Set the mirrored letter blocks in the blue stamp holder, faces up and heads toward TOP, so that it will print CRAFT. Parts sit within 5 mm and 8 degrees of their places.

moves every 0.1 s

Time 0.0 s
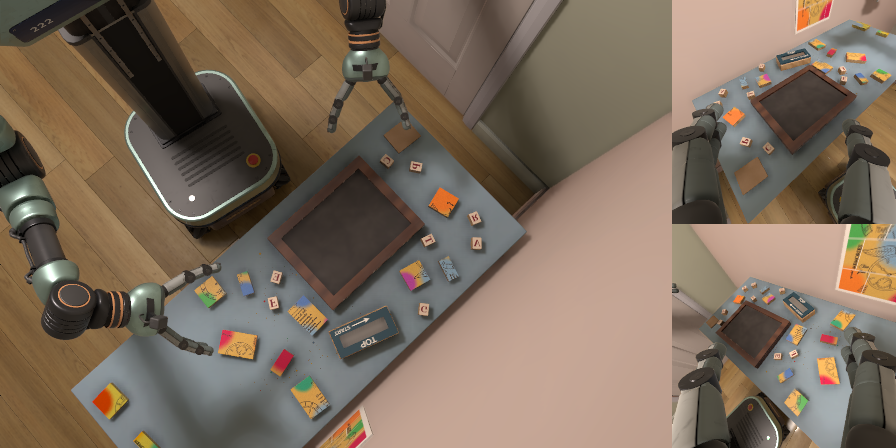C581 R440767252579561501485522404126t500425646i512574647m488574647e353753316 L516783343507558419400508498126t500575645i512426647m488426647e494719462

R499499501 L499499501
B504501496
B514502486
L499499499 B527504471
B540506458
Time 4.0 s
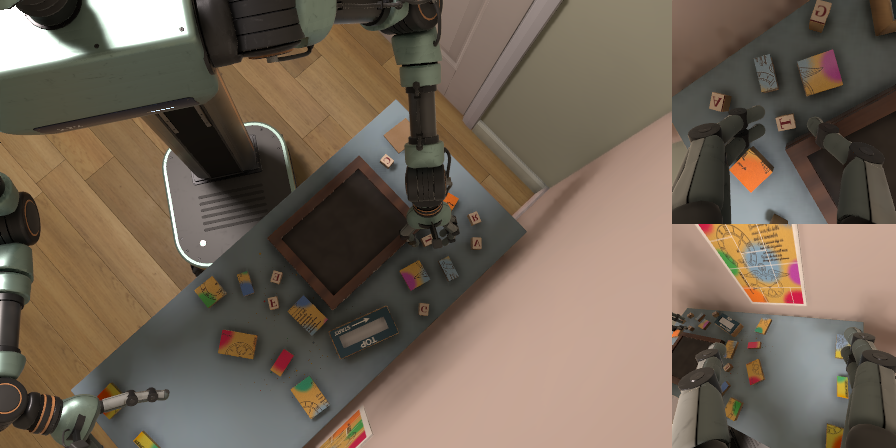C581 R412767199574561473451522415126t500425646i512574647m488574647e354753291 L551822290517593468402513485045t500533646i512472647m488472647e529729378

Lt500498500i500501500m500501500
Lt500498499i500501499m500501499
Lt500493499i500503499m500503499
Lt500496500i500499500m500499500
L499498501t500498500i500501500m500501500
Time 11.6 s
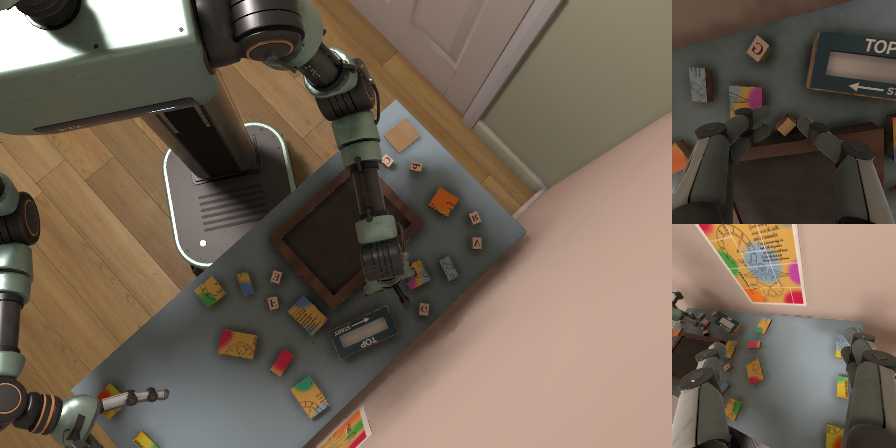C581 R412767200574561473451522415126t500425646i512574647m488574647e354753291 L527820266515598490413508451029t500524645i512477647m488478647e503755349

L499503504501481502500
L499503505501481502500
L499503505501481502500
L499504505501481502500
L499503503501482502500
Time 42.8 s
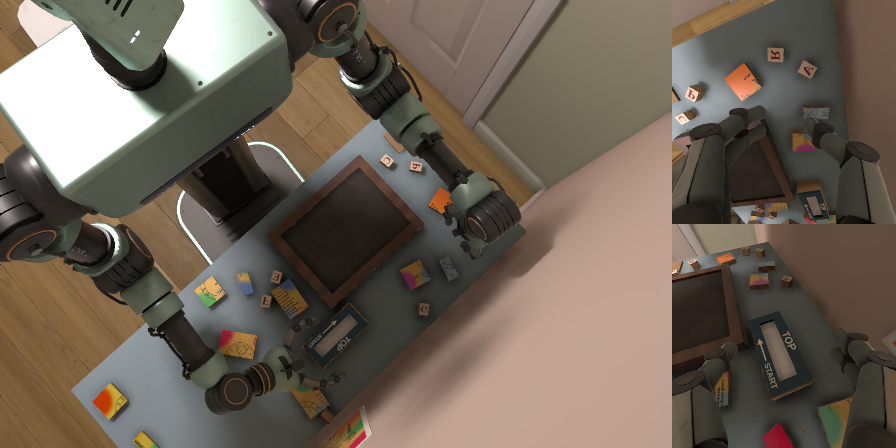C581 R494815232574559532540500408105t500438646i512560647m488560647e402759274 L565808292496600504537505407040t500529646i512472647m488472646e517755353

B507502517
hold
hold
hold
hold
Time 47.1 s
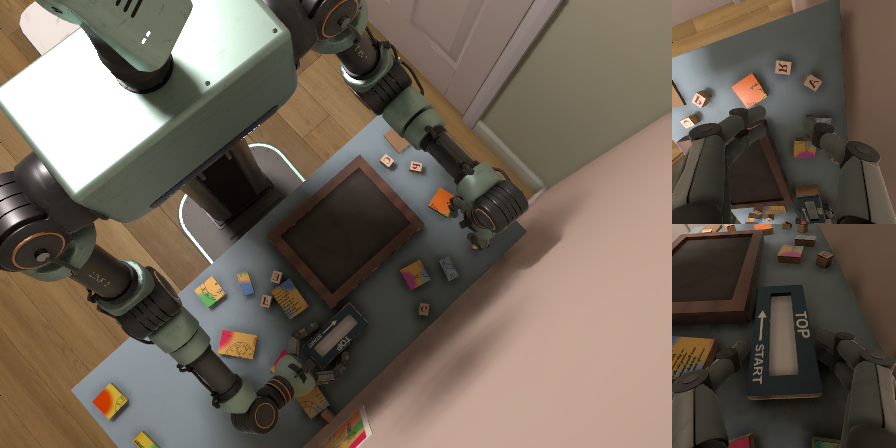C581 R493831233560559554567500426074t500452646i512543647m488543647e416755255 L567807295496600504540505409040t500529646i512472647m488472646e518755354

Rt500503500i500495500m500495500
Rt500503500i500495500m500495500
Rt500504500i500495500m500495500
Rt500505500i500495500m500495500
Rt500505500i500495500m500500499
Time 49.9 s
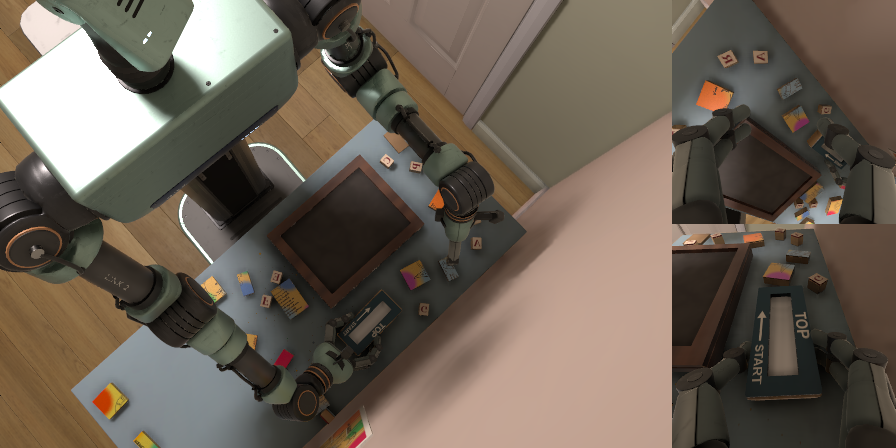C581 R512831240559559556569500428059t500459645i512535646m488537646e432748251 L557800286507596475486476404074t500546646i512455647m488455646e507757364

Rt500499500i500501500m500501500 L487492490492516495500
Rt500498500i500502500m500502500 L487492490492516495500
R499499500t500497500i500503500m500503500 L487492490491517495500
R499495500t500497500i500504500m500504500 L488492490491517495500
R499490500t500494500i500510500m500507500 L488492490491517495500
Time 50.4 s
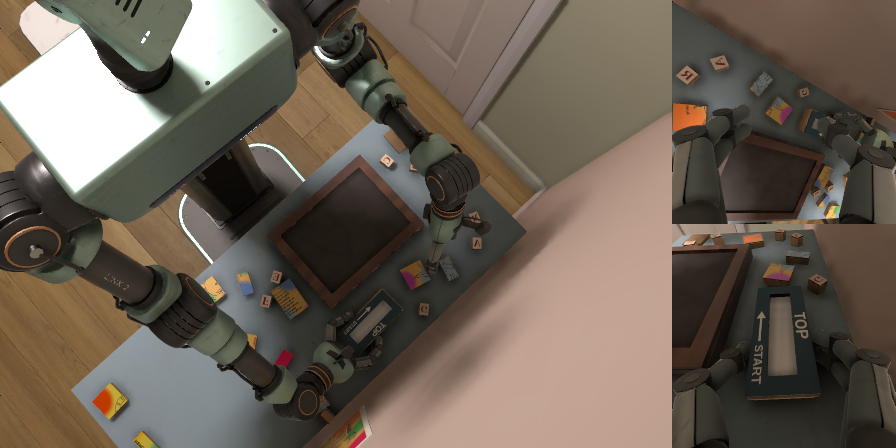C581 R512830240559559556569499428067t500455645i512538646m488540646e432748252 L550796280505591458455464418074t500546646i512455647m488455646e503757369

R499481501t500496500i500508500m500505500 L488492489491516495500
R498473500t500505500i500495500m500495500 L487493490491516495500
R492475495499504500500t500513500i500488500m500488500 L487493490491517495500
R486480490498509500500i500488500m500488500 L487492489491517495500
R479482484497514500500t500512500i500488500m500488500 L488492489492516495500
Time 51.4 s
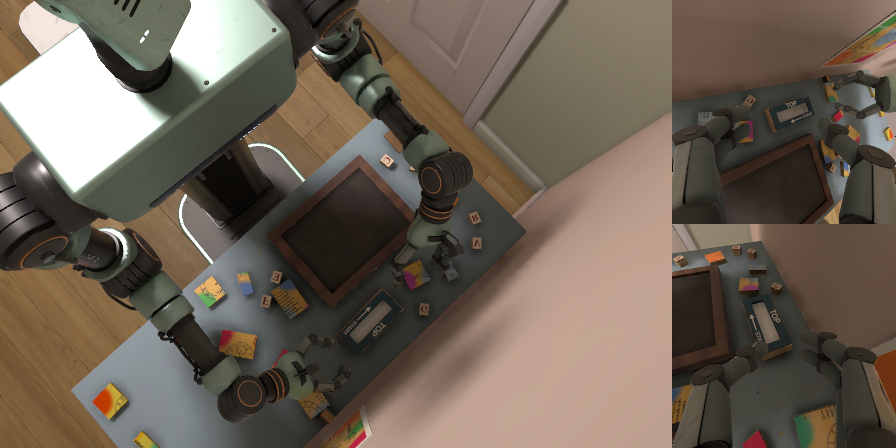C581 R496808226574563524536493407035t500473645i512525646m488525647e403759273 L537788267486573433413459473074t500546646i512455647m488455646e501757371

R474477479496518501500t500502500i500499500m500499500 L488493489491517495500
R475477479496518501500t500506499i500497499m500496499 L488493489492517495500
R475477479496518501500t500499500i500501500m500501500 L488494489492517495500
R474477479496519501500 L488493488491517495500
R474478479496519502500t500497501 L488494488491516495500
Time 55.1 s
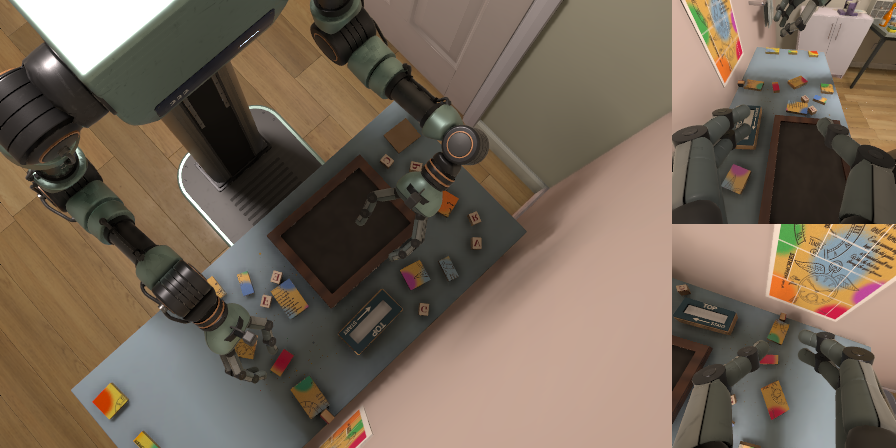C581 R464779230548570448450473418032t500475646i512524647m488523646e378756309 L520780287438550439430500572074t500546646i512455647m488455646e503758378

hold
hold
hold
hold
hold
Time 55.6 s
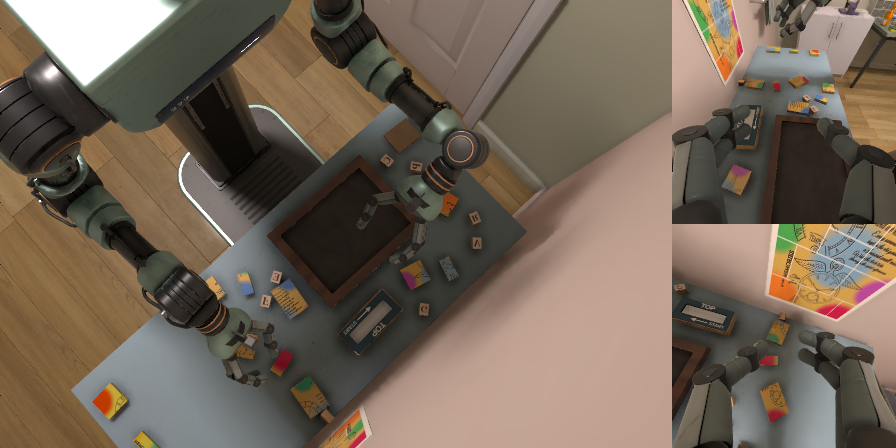C581 R465780227548571448450474418032t500475646i512524647m488523646e378756309 L520780284438550440430499572074t500546646i512455647m488455646e503758379

hold
hold
hold
hold
hold
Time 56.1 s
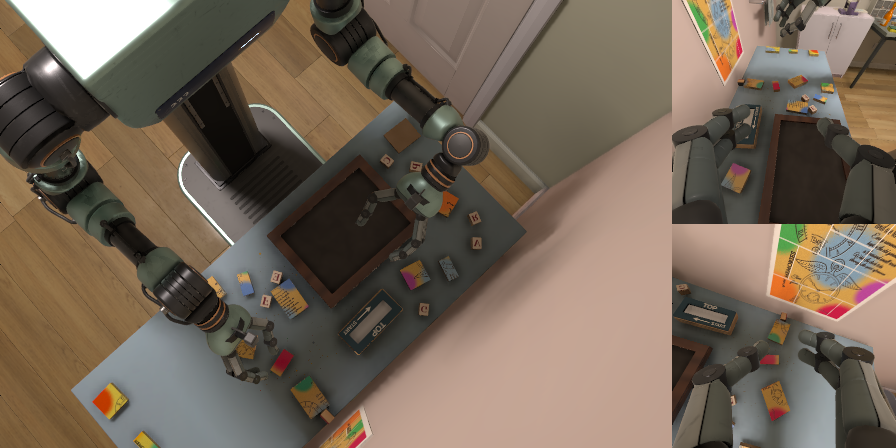C581 R464780228548571448450474418032t500475646i512524647m488523646e378756310 L520780285438550440430500572074t500546646i512455647m488455646e503758379

hold
R499502502e500503500 L499502502e500503500
R499508502e500510500 L499508502e500509500
R499516501e501517500 L499516501e500517500
R500522500e501521500 L500522500e500521500
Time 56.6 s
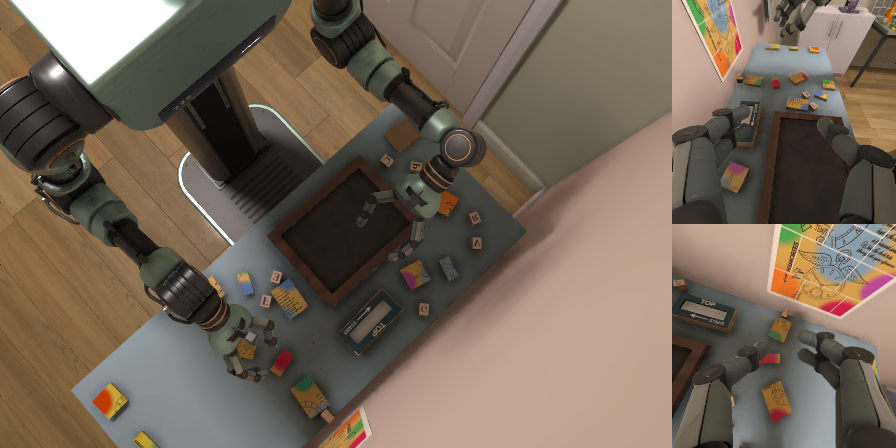C581 R464785228548571448450474418032t500475646i512524647m488523646e378760310 L520785286438550440430500572074t500546646i512455647m488455646e503762380

R500526500e501522502 L500526500e500521500
R500524501e501522502 L500525501e500521500
R499520502e500521500 L499520502e500521500
R499520502e500521500 L499520502e500521500
R499521501e500521500 L499521501e500521500
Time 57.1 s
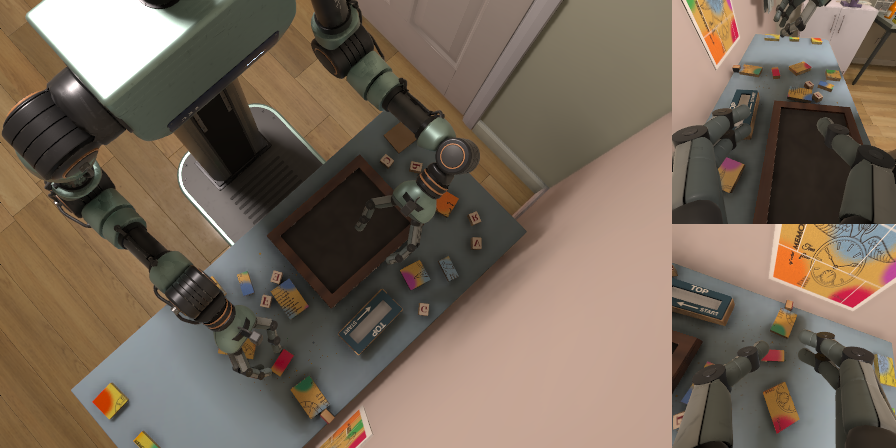C581 R464798228548571448450474418032t500475646i512524647m488523646e378771311 L520798286438550440430500572074t500546646i512455647m488455646e503773380

R499519500e500521499 L499520501e500521499
R499519500e500521499 L500519500e500521499
R500520501e501522500 L500519501e501521499
R500519501e501521500 L500519501e500521500
R500518501e500521499 L499519501e500521500
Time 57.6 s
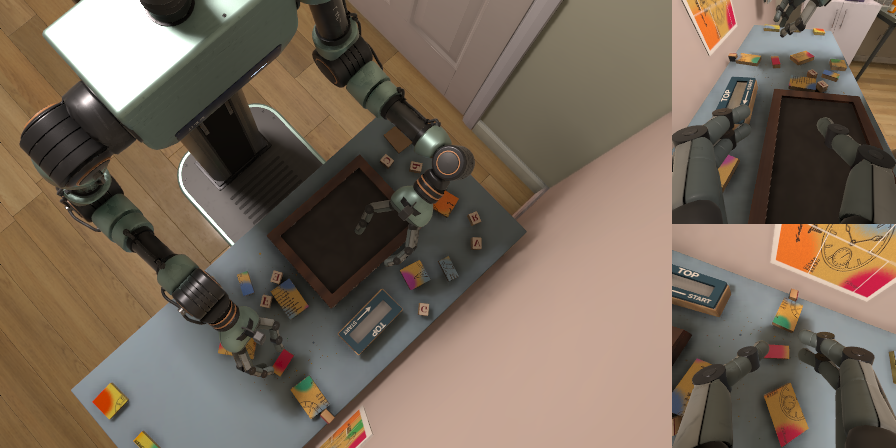C581 R464809228548571448450474418032t500475646i512524647m488523646e378783311 L520809286438550440430500572074t500546646i512455647m488455646e503784380

R499514501e500521497 L499515501e500521499
R499508501e500515497 L499508501e501515499
hold
hold
hold
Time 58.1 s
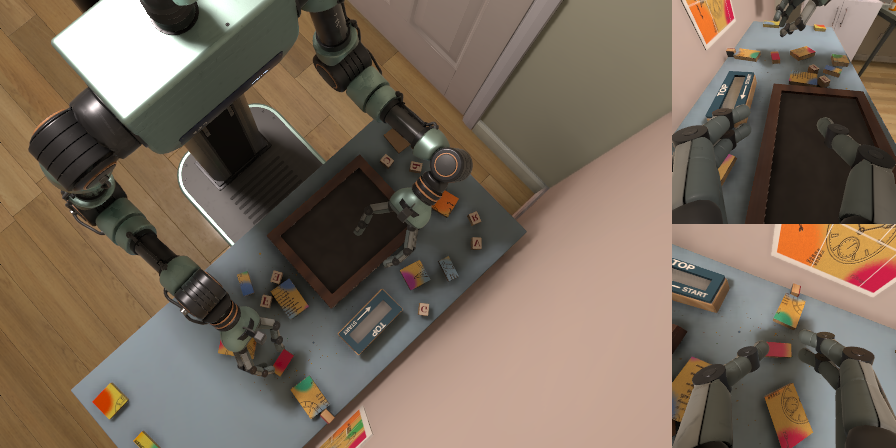C581 R464812228548571448450474418032t500475646i512524647m488523646e378789310 L520812286438550440430500572074t500546646i512455647m488455646e503790380

hold
R505501494
R511503487
R518506481
R522509476
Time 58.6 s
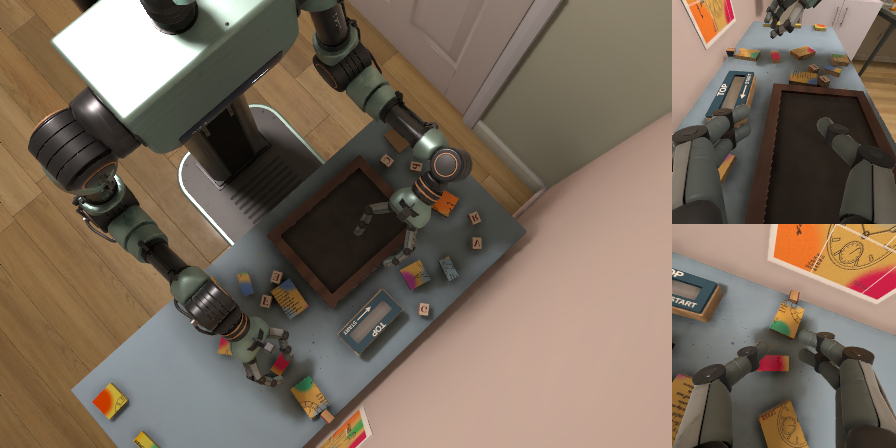C581 R470814222548571448450474418032t500475646i512524647m488523646e384790306 L520812286438550440430500572074t500546646i512455647m488455646e503790380

R526511471
R528512469
R527513469
R527513469
R524512473
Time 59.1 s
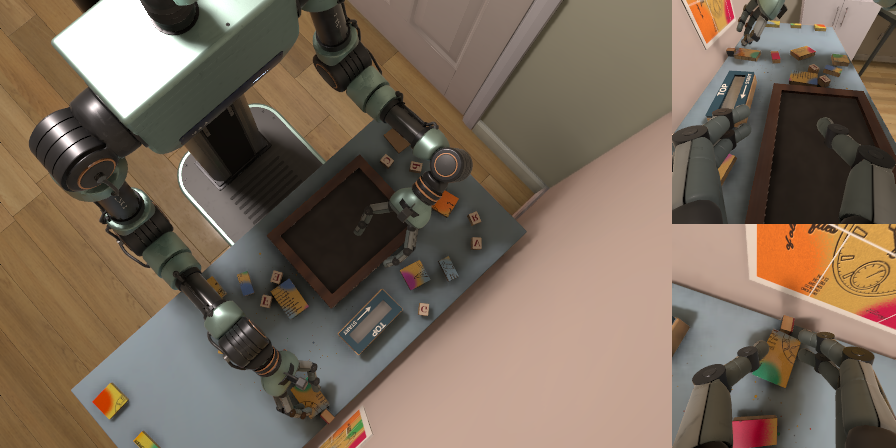C581 R484822205548571448450474418032t500475646i512524647m488523646e401791294 L520812286438550440430500572074t500546646i512455647m488455646e503790380

R519509479
R513506485
R509503490
R504501496
hold
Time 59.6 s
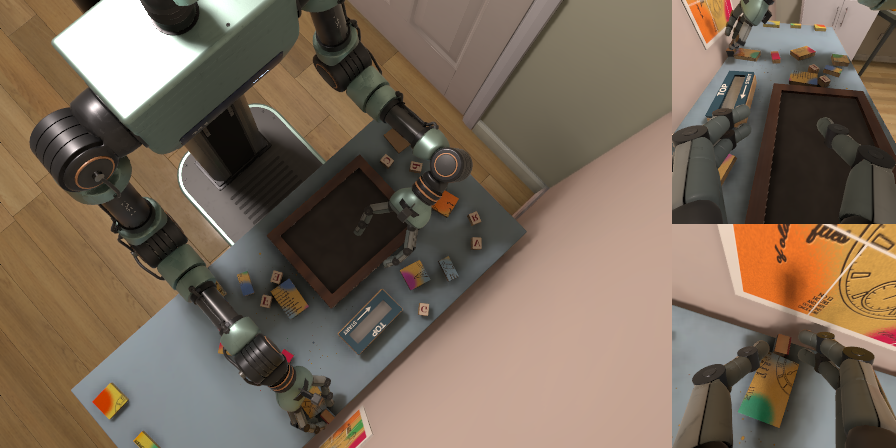C581 R490825199548571448450474418032t500475646i512524647m488523646e409789288 L519812286438550440430500572074t500546646i512455647m488455646e503790380

hold
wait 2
R502503498500500499500
R504508495
R505511494
R505511495
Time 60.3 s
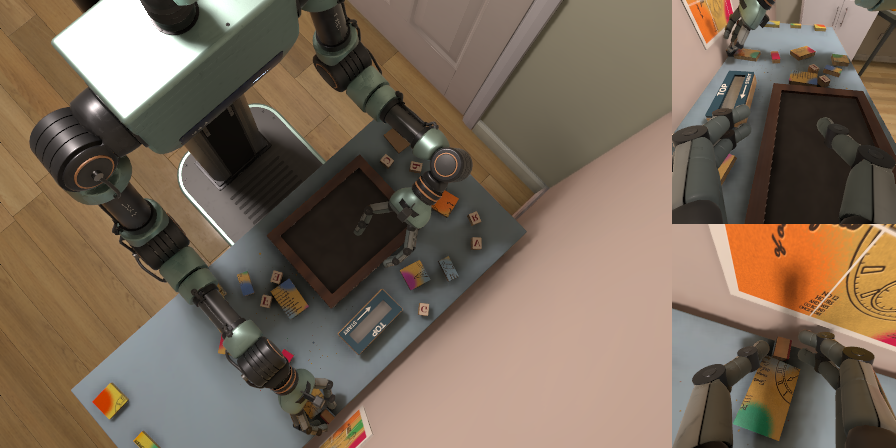C581 R491828197549570448449474418032t500475646i512524647m488523646e410788287 L520812286438550440430500572074t500546646i512455647m488455646e503790380

R504510497
R503506498
R502503499
Ri500502501
Ri500503501
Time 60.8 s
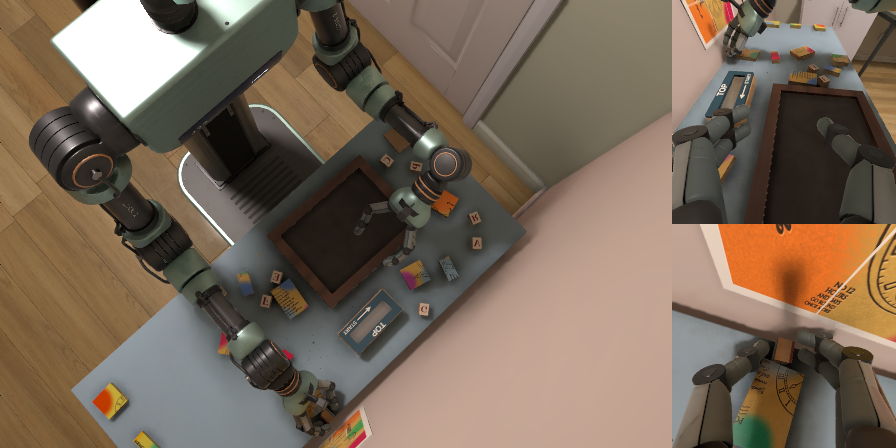C581 R492831196548570448449474418031t500475646i512522646m488523646e412788286 L519812286438550440430500572074t500546646i512455647m488455646e503790380

Rt500505500i500498501m500497501
Ri500497501m500490501
R501499500t500506500i500497501m500494500
Rt500506500i500496501m500494500
Rt500505500i500496501m500496500
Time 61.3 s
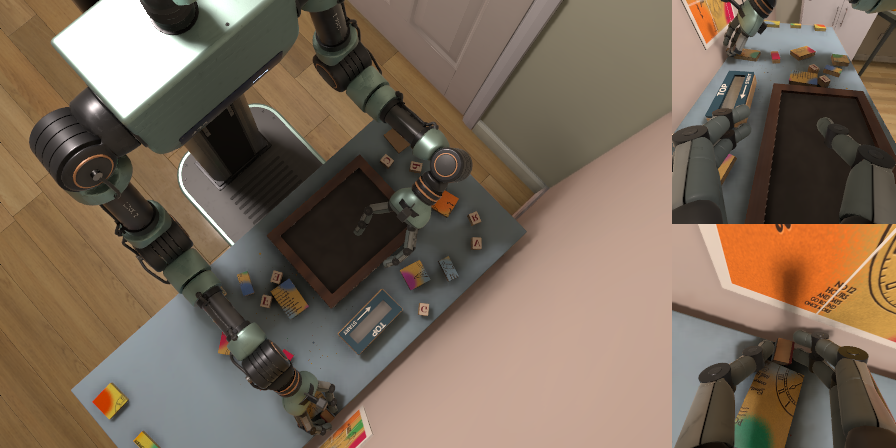C581 R492831195548570448449474418019t500481646i512518646m488517647e412788286 L519812286438550440430500572074t500546646i512455647m488455646e503790380

Rt500501499i500501500m500499499
Rt500503498i500499499m500496498
Rt500506497i500498498m500494497
Rt500504499i500499500m500496499
hold
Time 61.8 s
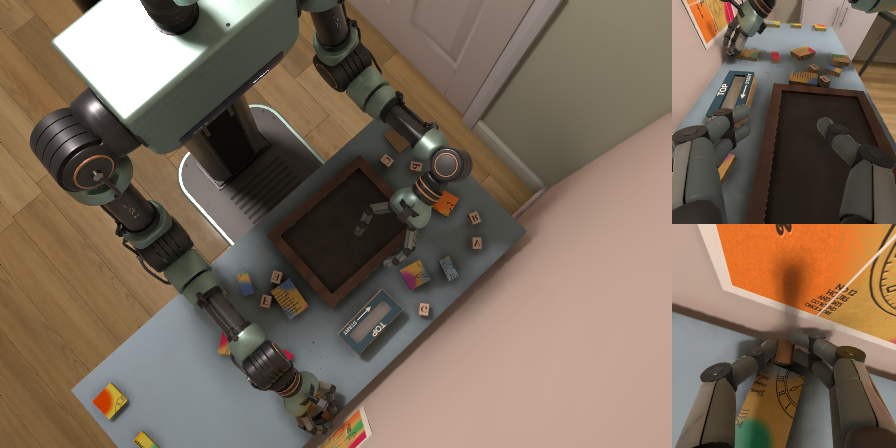C581 R493831195549570448450474418014t500483645i512514645m488516646e412788286 L520812286438550440430500572074t500546646i512455647m488455646e503790380

Rt500501500i500501501m500497499
hold
Rt500503499m500496499
Ri500500499
Rt500504499i500499500m500495499
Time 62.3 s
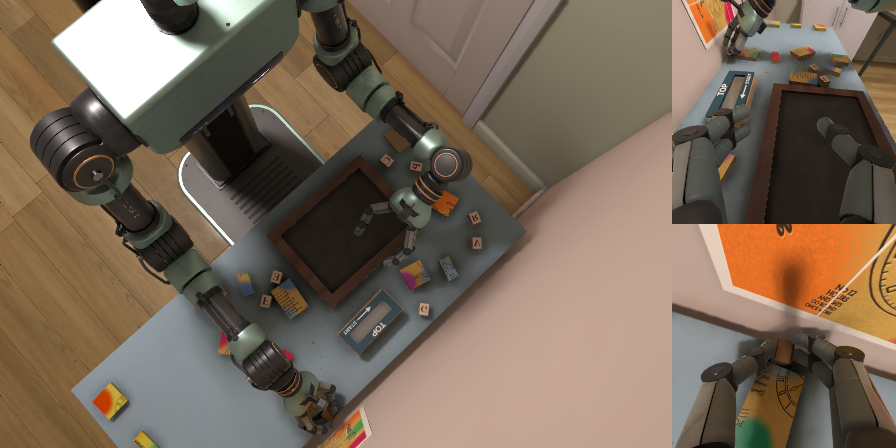C581 R493831195549570448450474418015t500483645i512515646m488516647e412788286 L520812286438550440430500572074t500546646i512455647m488455646e503790380

R499495500
R499491501t500502500i500501501m500496499
R499486502
R497482503t500502499i500501500
R493479506
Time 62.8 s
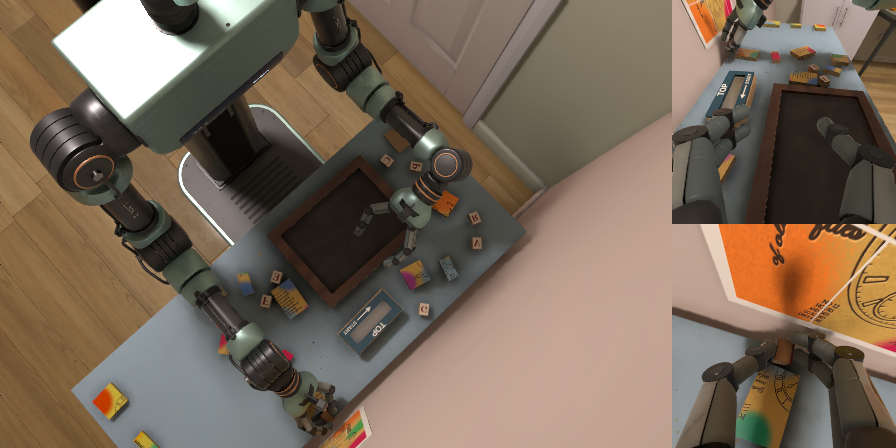C581 R492826196549570448449474418015t500483646i512515646m488516647e411788286 L520812286438550440430500572074t500546646i512455647m488455646e503790380

R490479510
R488482512
R488488511
R492493507
hold
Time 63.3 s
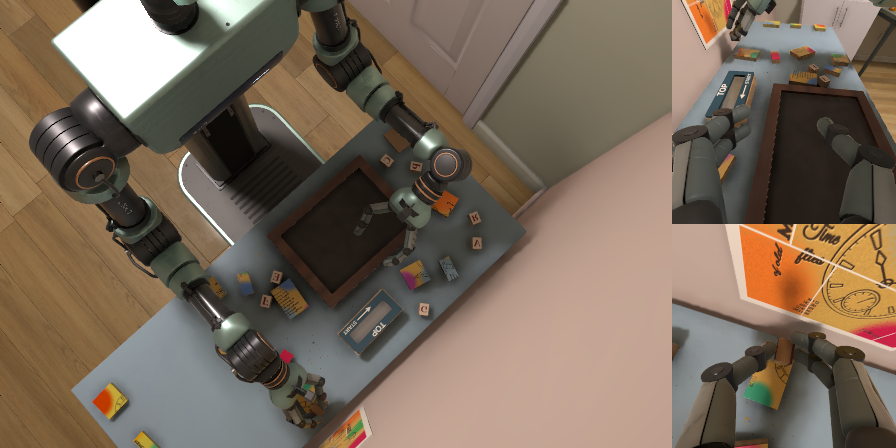C581 R487819201549570448449474418015t500483645i512515646m488516647e406789289 L519812286438550440430500572074t500546646i512455647m488455646e503790380

hold
hold
R489500501500498500500
R477501503500495500500
R465503504500493500500
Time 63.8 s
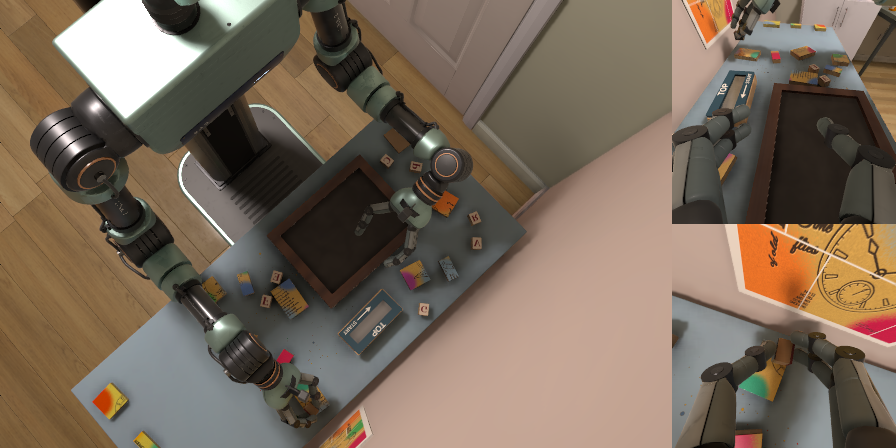C581 R483819201550571450452474416015t500483645i512515646m488516647e400789288 L520812286438550440430500572074t500546646i512455647m488455646e503790380

R456505504500492500500
R450508504500491500500
R449510504500491500500
R454511503500491500500i500499500m500495498
R462511503500491500500
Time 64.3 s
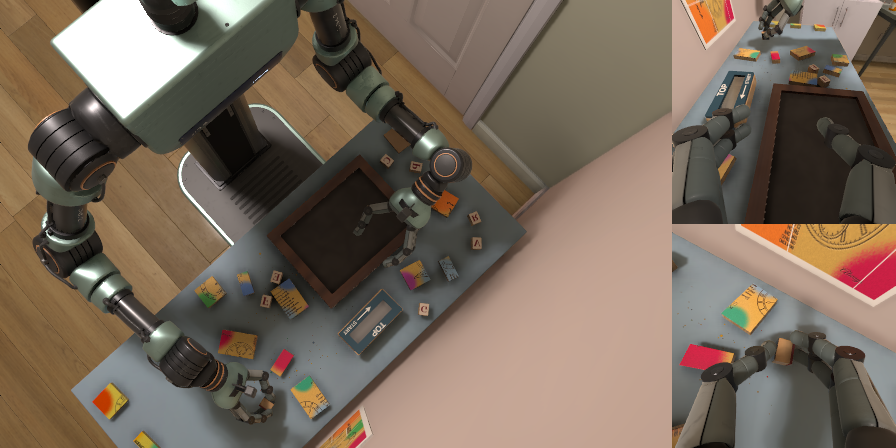C581 R458824203557571459466474409015t500483645i512515646m488516647e367779283 L519812286438550440430500572074t500546646i512455647m488455646e503790380

R474509502500493500500
R484508502500494500500
R493509502
R498510502
R500507502 L500499501
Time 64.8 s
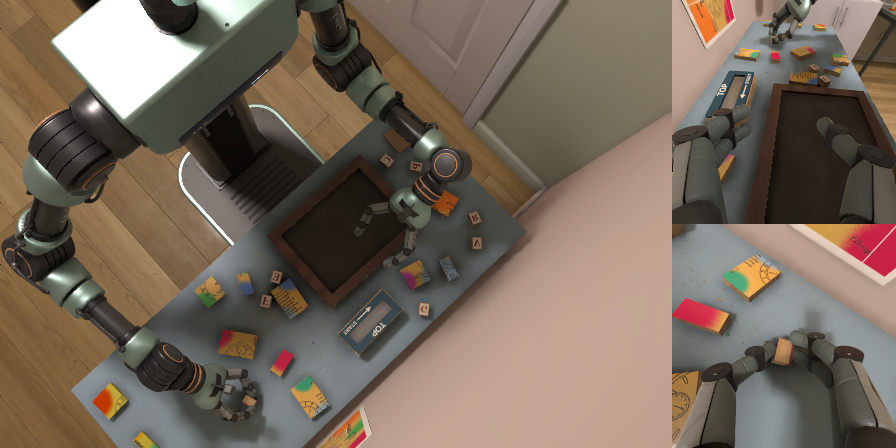C581 R450830204561571464474474407015t500483645i512514646m488515646e360774281 L519812285438550440430500572074t500546646i512455647m488455646e503790380

R500504501
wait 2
R500499501
hold
Rt500502500m500497499
Rt500501500m500499500
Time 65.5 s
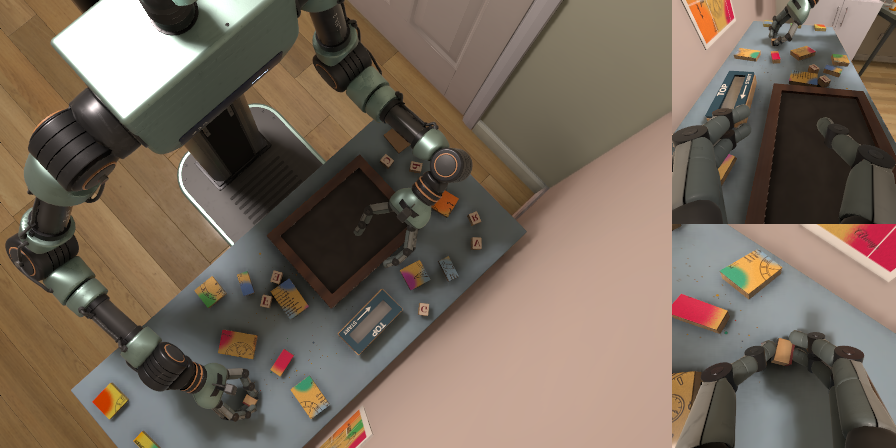C581 R450831204561571464474474407015t500483645i512514646m488515647e361775282 L519812285438550440430500572074t500546646i512455647m488455646e503790380

Rt500499500i500501500m500501500
Rt500498500i500503500m500502500
Rt500496500i500504500m500503500
Rt500496500i500505500m500504500
Rt500494500i500508501m500507500
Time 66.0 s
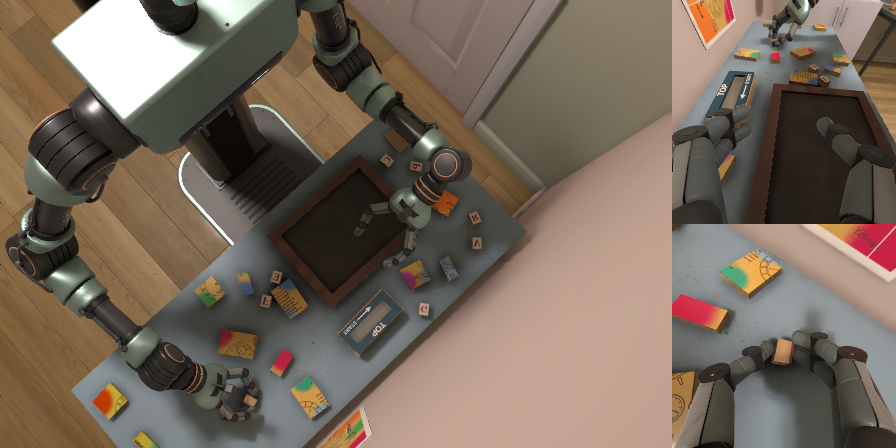C581 R450831204561571464474474407022t500479646i512517646m488519647e361775282 L519812285438550440430500572074t500546646i512455647m488455646e503790380

R500495501t500495500m500506500
R500491501i500505501
R499485502i500503500
R500481502m500501500
R500486501501504502500
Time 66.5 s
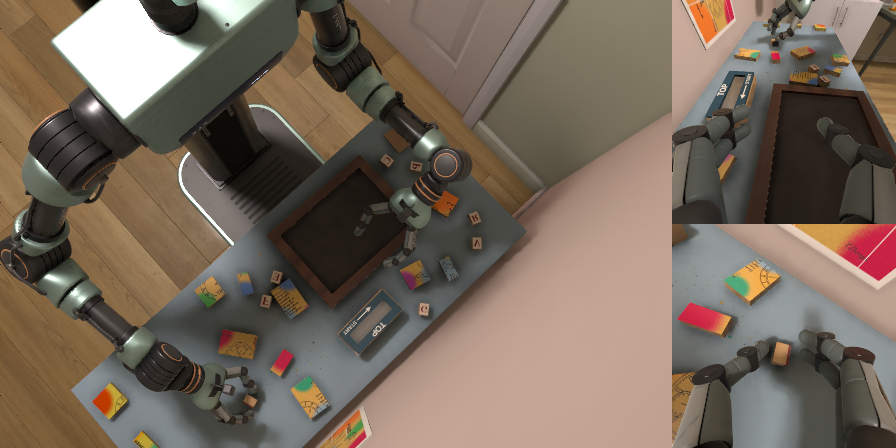C581 R450826204561571464474474407033t500474646i512524646m488524647e358772280 L519812285438550440430500572074t500546646i512455647m488455646e503790380

R500493500502508504500
R501497501504512505500
R501497500505516507500
R501497500505517507500
R501498500505517507500
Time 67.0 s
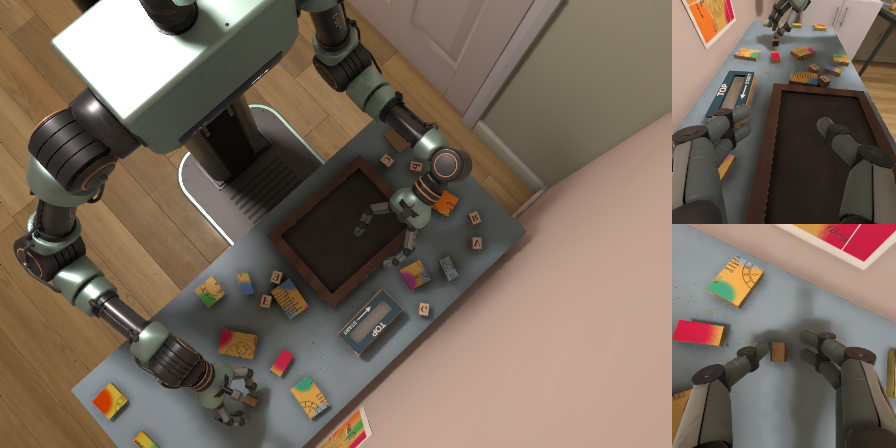C581 R450824204544579457456478413033t500474646i512525646m488525647e365777281 L520812285438550440430500572074t500546646i512455647m488455646e503790380

R501498500506517507500
R501498500507517506500
R501498500507516506500
R501499500508516506500
R501498499508517505500
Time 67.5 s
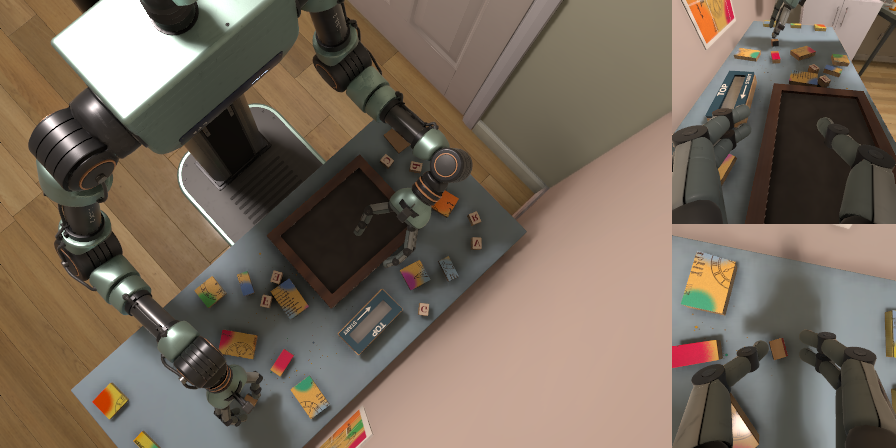C581 R450824203522588458434482428033t500474646i512525646m488525647e380784282 L519812285438550440430500572074t500546646i512455647m488455646e503790380

R500498499508517504500
R500498499508517504500
R500499499508516504500
R500498499509516503500
R500498499509517502500
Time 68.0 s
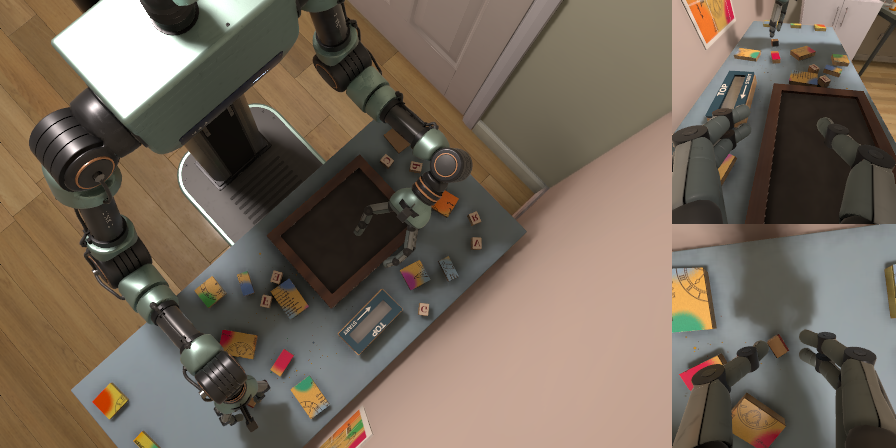C581 R450824202504595469415487449033t500474646i512525646m488525647e394785277 L520812285438550440430500572074t500546646i512455647m488455646e503790380

R500498499509517502500
R500499499509516501500
R500499499509516500500
R499498498509517500500
R499498498509517500500
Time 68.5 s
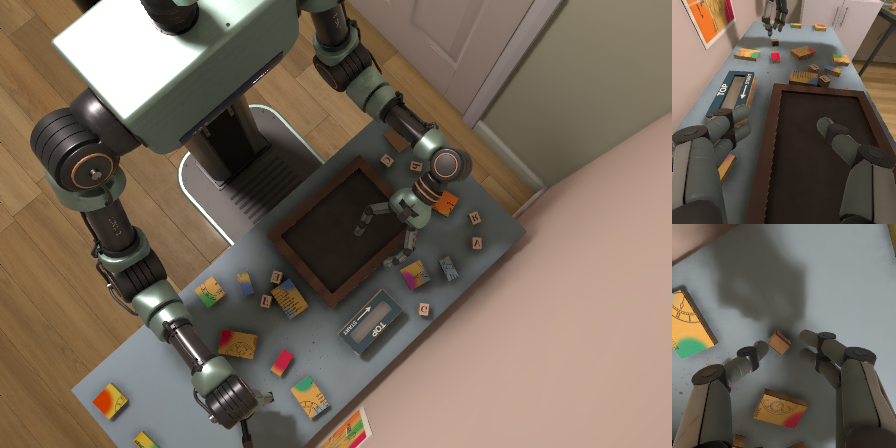C581 R450824202496599484404492472033t500474646i512525646m488525647e402782270 L520812285438550440430500572074t500546646i512455647m488455646e503790380

R499499499509517499500
R499499499509516498500
R499499499508516498500
R499499498508516497500
R499499499508516497500
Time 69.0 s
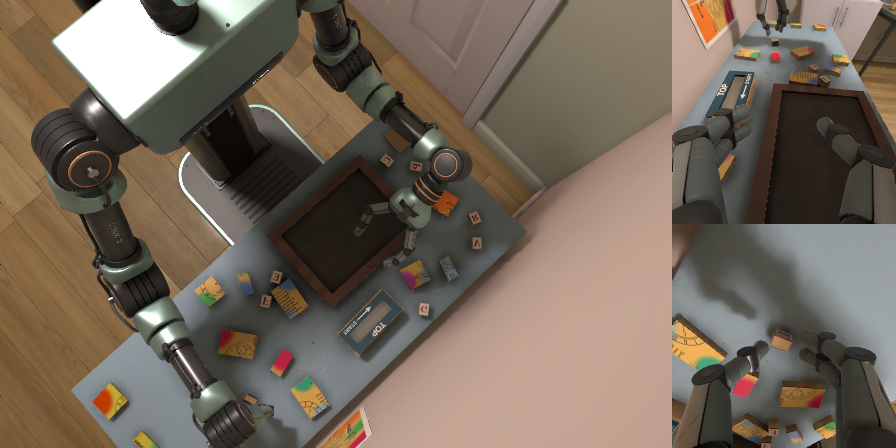C581 R450824201497600503400497504033t500474646i512525646m488525647e404777263 L520812285438550440430500572074t500546646i512455647m488455646e503790380

R499499500507514497500
R499499500505510497500
R499499500502505498500
R500498501501502499500
R500499502
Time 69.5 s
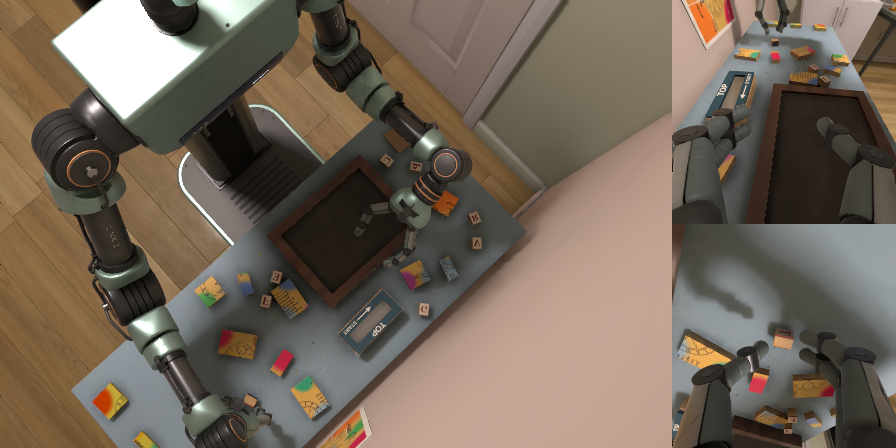C581 R449824201503599511402500520033t500474646i512525646m488525647e404775260 L519812285438550440430500572074t500546646i512455647m488455646e503790380

hold
hold
hold
R499505501
R499511501
R499515501
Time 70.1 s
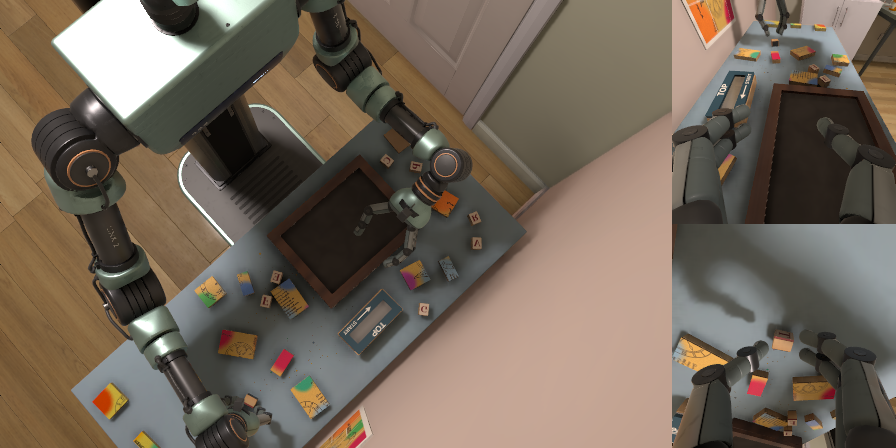C581 R449827201502599511402500520033t500474646i512525646m488525647e404775261 L519812286438550440430500572074t500546646i512455647m488455646e503790380

R500514501
R499512501
R499508501
hold
R500500501
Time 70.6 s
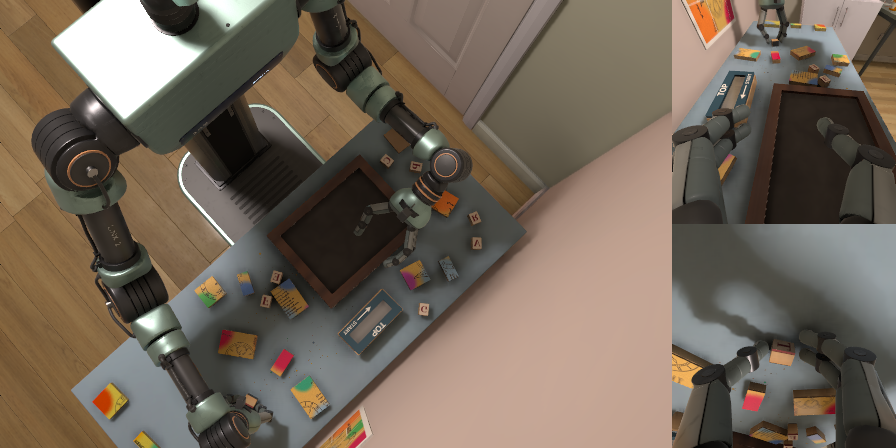C581 R449832201502599511402500520033t500474646i512525646m488525647e404776261 L520812285438550440430500572074t500546646i512455647m488455646e503790380

hold
R500499501t500509500i500492500m500491500
R500499501t500502499i500499500m500498499
Rt500506498i500496499m500495498
R500499501t500505500i500495500m500494500
Rt500503501i500496501m500496501
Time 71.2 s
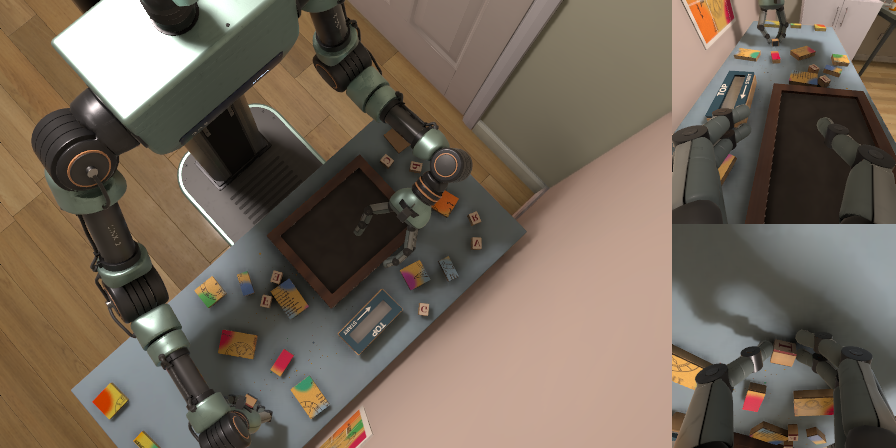C581 R449833201502599511402500520023t500480645i512520646m488520646e405776262 L519812285438550440430500572074t500546646i512455647m488455646e503790380

Rt500497501i500496501m500502501
Rt500500499m500499499
Rt500507498i500497499m500494498
Rt500512496i500494497m500490497
Rt500514495i500492496m500488496
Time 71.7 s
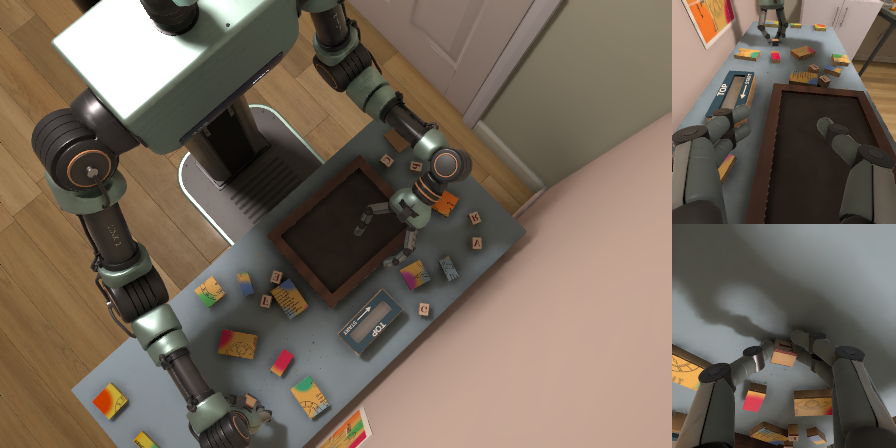C581 R449833201502599511402500520018t500482645i512515646m488520647e405776261 L520812285438550440430500572074t500546646i512455647m488455646e503790380

Rt500512496m500487496
hold
Ri500499500
Rm500485495
Rt500509496
hold
R500497501
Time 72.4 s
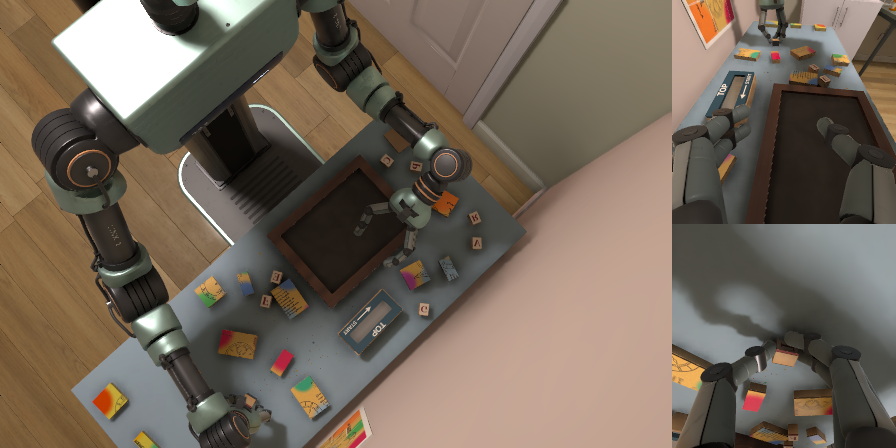C581 R449832201502599511402500520014t500484644i512509643m488520647e405776261 L520812285438550440430500572074t500546646i512455647m488455646e503790380

R500493501
R499489501
R499485501
R499484501
R500486501
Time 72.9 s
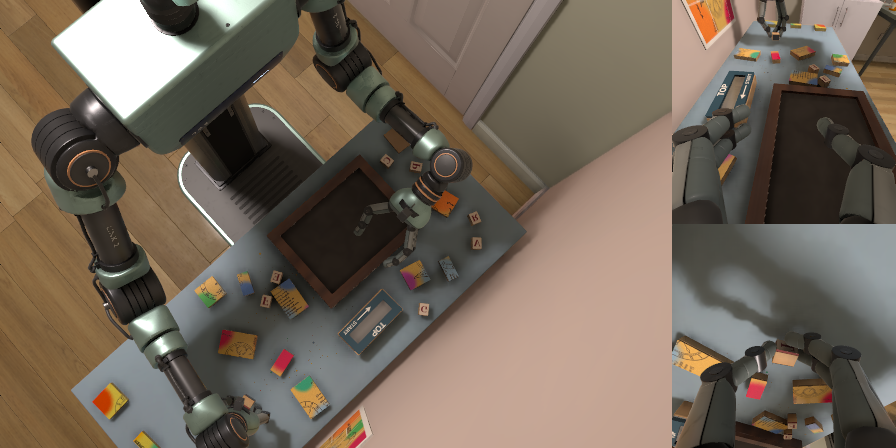C581 R449826201503599511402500520014t500484644i512509643m488520647e404775261 L519812285438550440430500572074t500546646i512455647m488455646e503790380

R500491501
hold
hold
hold
R502497503497496499500
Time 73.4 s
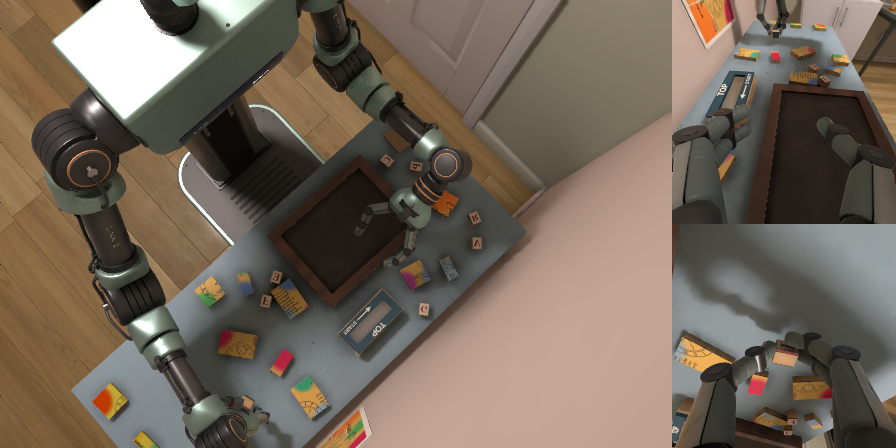C581 R449825201503599510402501519014t500484644i512509643m488520647e403775260 L520812285438550440430500572074t500546646i512455647m488455646e503790380

R504496505494492497500
R506495508491489495500
R508495510489487494500
R509495511489486494500
R510496511489485494500
